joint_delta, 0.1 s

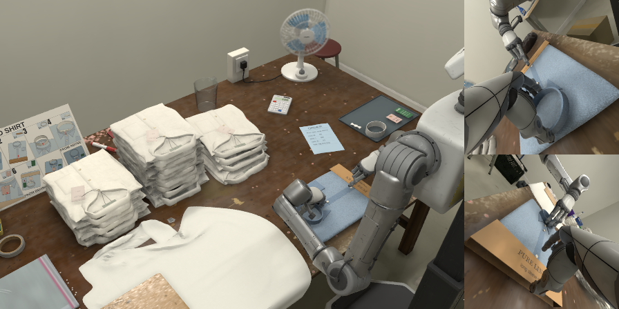R joints -9 28 -35 129 38 -60 -54, 384 -98 52, 34 11 -94, 5 99 14, 50, tips 11 5 134, 16 97 136, 7 47 80, -11 44 71. L joints -8 22 -5 107 -121 80 91, 395 174 45, 24 -5 -97, 3 100 -4, 86, tips 10 1 134, 25 -102 136, 7 -102 136, -11 -97 131. Torso joints 823. Base. Camera -369 1155 1373, 60 -47 -65, -61 -79 0

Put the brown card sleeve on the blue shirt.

R500501500499501501499500t500500500i500500500m500500500r500500499 L499499502496509499495485t498471499i498517500m500510499r500502500
